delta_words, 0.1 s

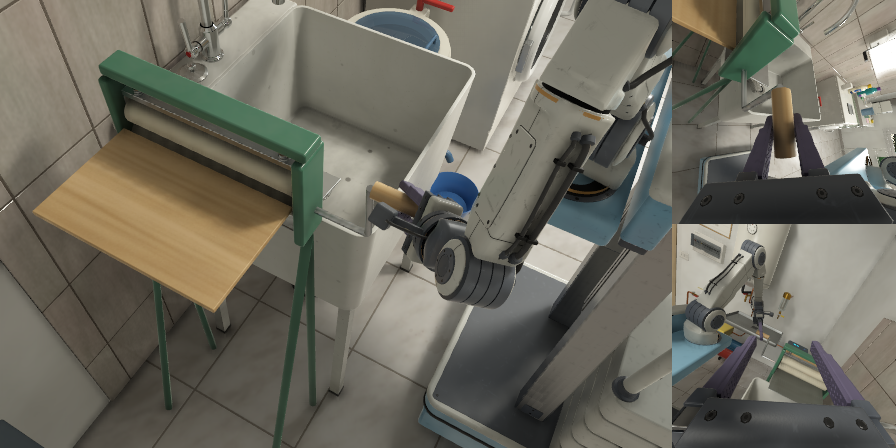R 226 393 964, -34 7 -94, -90 -32 30, 80. L 115 645 516, -18 54 82, 32 -76 57, 26. Camera 1185, 3 81 59, 100 -3 0

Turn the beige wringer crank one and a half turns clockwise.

R right 0 L right 34 down 11 away 62 tipaway 10 tipright 5 close 3
